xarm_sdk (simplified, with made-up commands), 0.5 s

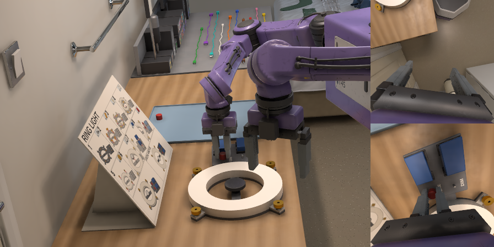R 428 -224 36, -1 0 -100, -91 42 0, 21. L 472 328 279, 0 0 -100, -72 69 0, 94. Base. Camera 855 1316 868, -19 -89 -41, -96 26 -12
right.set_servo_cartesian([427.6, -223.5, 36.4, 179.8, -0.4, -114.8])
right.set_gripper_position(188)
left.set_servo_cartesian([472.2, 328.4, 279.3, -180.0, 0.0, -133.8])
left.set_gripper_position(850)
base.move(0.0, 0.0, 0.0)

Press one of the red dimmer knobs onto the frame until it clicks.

right.set_servo_cartesian([427.7, -223.2, 22.3, 179.9, -0.4, -114.9])
right.set_gripper_position(91)
left.set_servo_cartesian([472.1, 328.3, 279.3, -180.0, 0.0, -133.8])
